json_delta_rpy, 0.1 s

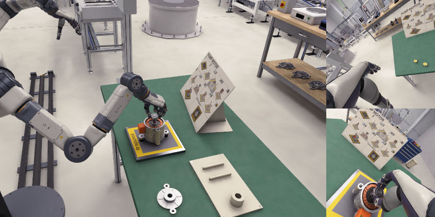R 555 -510 1010, 2 3 -100, 90 -43 1, 28, tips 14 25 124, 24 68 126, 6 69 125, -10 42 56, -22 42 51. L 496 86 1226, 0 0 -100, -100 0 0, 96, tips 15 12 123, 21 -106 124, 4 -106 125, -13 -107 122, -28 -104 102. Camera -127 -1220 1714, 60 58 -56, 71 -70 4

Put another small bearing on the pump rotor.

{"right": {"grip": 0.14}}
